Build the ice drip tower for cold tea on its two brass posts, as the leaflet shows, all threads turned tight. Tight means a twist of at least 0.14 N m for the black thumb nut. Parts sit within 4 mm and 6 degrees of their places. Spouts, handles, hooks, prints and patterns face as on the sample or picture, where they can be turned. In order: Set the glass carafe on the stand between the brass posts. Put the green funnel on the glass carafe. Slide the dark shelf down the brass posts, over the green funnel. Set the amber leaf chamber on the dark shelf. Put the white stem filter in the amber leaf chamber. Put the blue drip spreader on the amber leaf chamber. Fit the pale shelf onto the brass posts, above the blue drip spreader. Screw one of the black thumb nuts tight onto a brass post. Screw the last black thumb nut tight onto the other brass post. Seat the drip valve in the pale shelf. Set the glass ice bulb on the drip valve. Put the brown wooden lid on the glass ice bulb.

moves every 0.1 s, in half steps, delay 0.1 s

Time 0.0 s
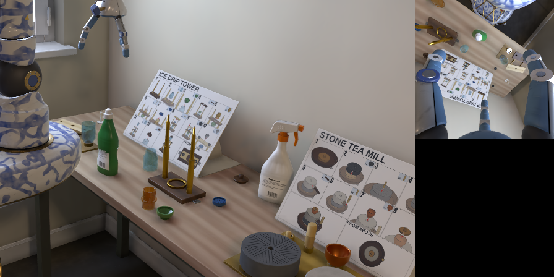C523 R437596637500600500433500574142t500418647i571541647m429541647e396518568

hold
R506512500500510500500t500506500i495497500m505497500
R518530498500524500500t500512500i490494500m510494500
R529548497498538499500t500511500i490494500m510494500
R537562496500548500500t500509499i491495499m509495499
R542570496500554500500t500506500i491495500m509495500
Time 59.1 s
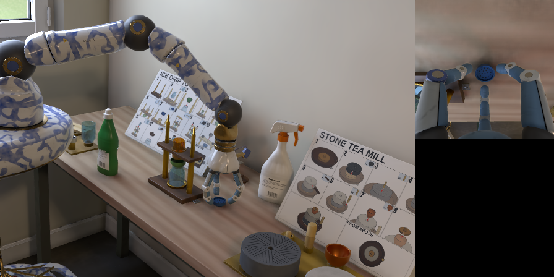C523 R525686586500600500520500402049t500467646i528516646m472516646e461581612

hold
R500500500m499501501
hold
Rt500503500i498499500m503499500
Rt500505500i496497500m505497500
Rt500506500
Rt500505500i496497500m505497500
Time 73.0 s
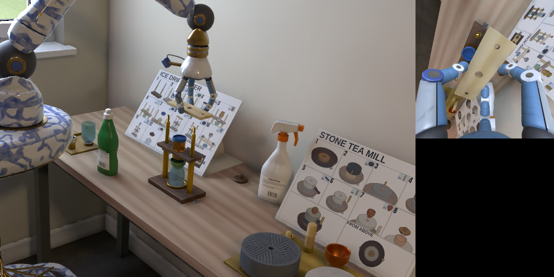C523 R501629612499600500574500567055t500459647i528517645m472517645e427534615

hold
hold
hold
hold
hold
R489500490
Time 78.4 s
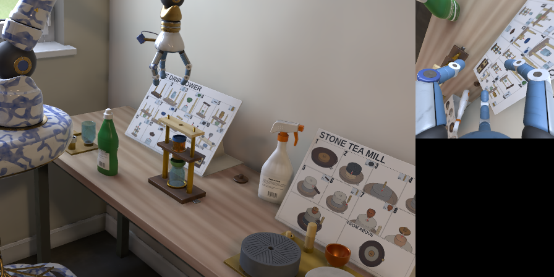C523 R478620654500600499563501578081t500452647i542524646m458524647e411527623

R463484597502490501500e489508538
R465484598500490500500e496512537
R465486600500490500500
R464486602502490501500
R465488600502492501500
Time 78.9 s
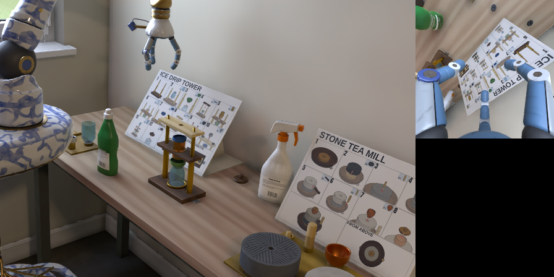C523 R470616678500600499556500583081t500452647i542524646m458524647e408530633

R465494598500492500500
R464502602500490500500
R463512599503490499500
R463524597503490499500
R465536592502490501500
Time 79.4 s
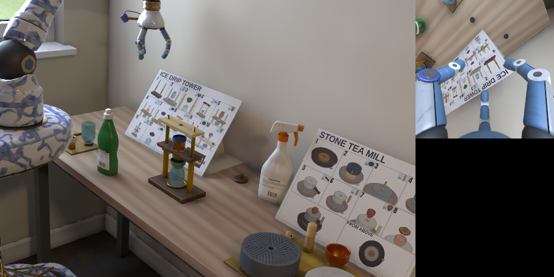C523 R459615708500600499548501588081t500452647i542524646m458524647e409538646

R471554583502492501500
R475570572503492499500
R481584555503494499500
R485594541502496501500
R491602525
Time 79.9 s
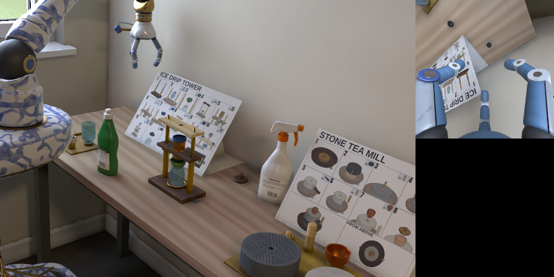C523 R451631729500600500541500591081t500452647i542524646m458524647e410553661

R495604513
R498606506501498498500
R500608500
R501604498
R501602498
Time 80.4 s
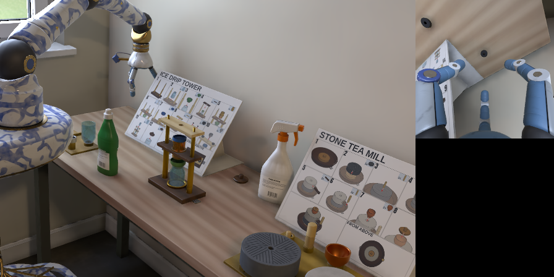C523 R449660733500600499540501592081t500452647i542524646m458524647e412566668

R501586498502500501500
R501566498
R500534500
hold
R500498500
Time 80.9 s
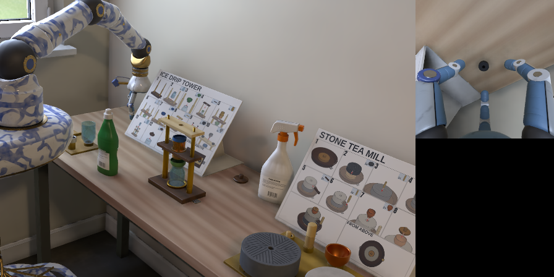C523 R450680733500600500540500592081t500452647i542524646m458524647e415577672

hold
R501502498t500503500i497499500m502499500
R495514496t500509500i493496500m507496500
R492528493t500512500i490494500m510494500
R494532494t500512500i490494500m510494500
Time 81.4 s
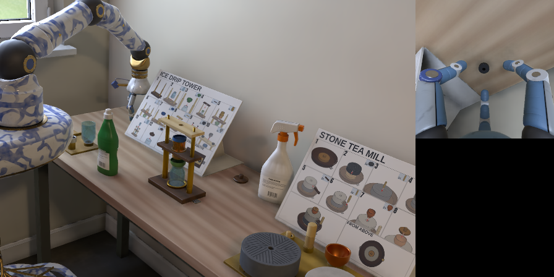C523 R449681732500600500540500592075t500455647i540523646m460523647e415578672

R497528497t500513500i490494500m510494500
R498518499t500512500i490494500m510494500
R500506500t500506500i491495500m509495500
Rt500504500i496498500m505497500
Ri499500500m501500500
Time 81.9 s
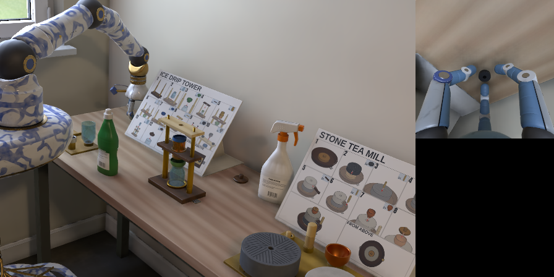C523 R448687732500600500540500592039t500474647i524514647m476514647e415580673

Rt500506498i495498498m504497498
Rt500511496i488493495m512493495
Rt500515493i482489491m518489491
Rt500513495i484491493m516491493
Rt500510496
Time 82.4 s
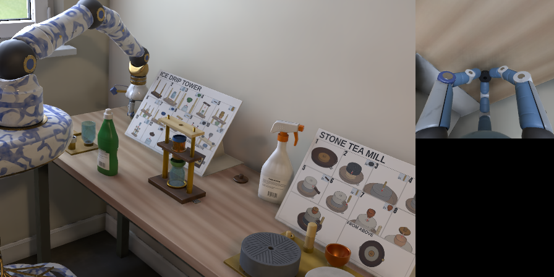C523 R448687732500600500540500592018t500484643i515508643m486508643e415580673

hold
R500494500
R500468500m511493494e490480499
R500440500
R500414500
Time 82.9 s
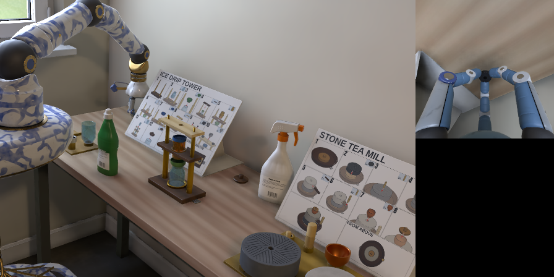C523 R448683732500600500540500592017t500484644i515509644m486508644e414578673

R500396500
R500390500
R500388500
R502388494500498500500
R505388487500496500500
